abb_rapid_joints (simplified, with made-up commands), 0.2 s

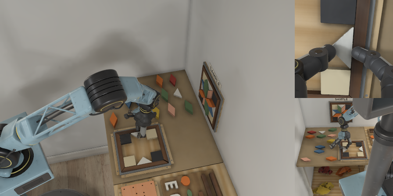R joints 28 55 36 105 -36 47 -43, 641 8 42, -23 7 -97, 32 95 0, 24, tips 0 -25 176, 30 124 157, 0 23 177, -30 123 158. Torso joints 579. Base. Camera 255 -829 1376, 31 58 -76, 86 -51 -4
MoveAbsJ [28.5,55.0,36.5,105.4,-35.9,46.8,-43.3], v10, fine, tool0;
g_MoveTo 24.4;
Set_thumb [0.0,-25.0,176.1];
Set_index [30.3,124.4,156.6];
Set_middle [0.0,22.8,177.5];
Set_ring [-30.3,123.3,158.3];
Set_torso [579.3];
Set_base [0.0,0.0,0.0];

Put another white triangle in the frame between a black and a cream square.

MoveAbsJ [28.4,55.1,36.5,105.4,-35.9,46.8,-43.3], v10, fine, tool0;
g_MoveTo 28.1;
Set_thumb [0.0,-24.6,176.1];
Set_index [30.3,124.5,156.5];
Set_middle [0.0,26.5,179.5];
Set_ring [-30.3,124.9,157.3];
